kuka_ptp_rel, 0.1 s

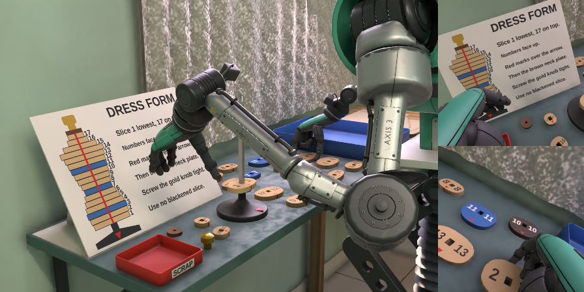R joints 38 71 -61 92 75 -25 20, 495 -344 15, -2 26 -96, 100 5 -1, 36, tips 15 11 125, 15 81 126, 6 44 74, -10 40 66, -21 39 59. L joints -15 28 31 132 59 -82 11, 372 312 173, 1 -39 -92, -100 -1 0, 96, tips 15 12 123, 21 -106 124, 4 -106 125, -13 -107 122, -28 -104 102. Torso joints 281. Camera -295 1054 496, 60 -75 -27, -78 -62 -2

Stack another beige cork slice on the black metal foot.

R: PTP_REL {A1 0.13, A2 0.64, A3 0.21, A4 1.01, A5 -0.43, A6 -0.42, A7 0.85}
R: GRIP(32.0)
L: PTP_REL {A1 -0.06, A2 -0.03, A3 0.08, A4 0.03, A5 0.05, A6 0.00, A7 -0.05}
